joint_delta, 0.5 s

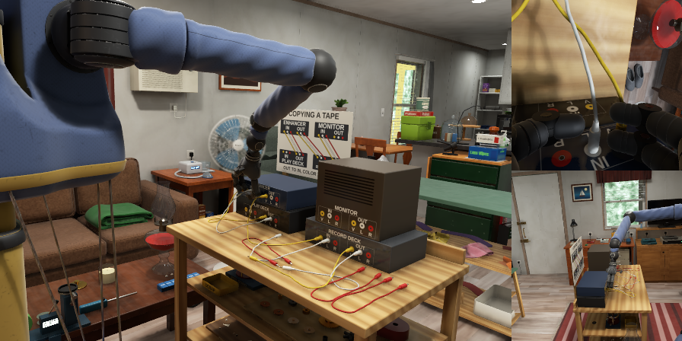R joints 87 26 -111 89 -42 -4 75, 872 28 919, 22 38 -90, 17 89 41, 23, tips 0 -24 158, 15 22 160, -15 22 160. Torso joints 837. Base. Camera -414 -1041 1319, 77 61 -18, 62 -78 3

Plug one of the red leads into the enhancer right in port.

R533537494561490498521499t500501500i500500500m500500500 T486 B500500500
